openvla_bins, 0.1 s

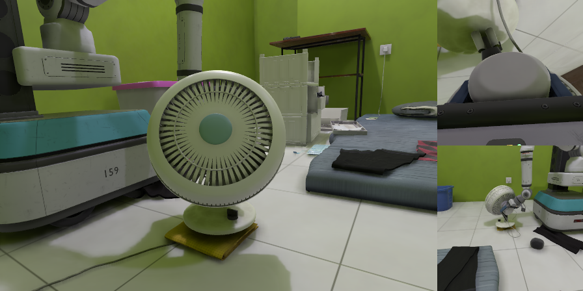R 8 34 607, 39 76 -51, 91 -40 11, 87. Camera 309, -5 -98 -19

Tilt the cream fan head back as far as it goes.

129 126 127 127 137 129 180
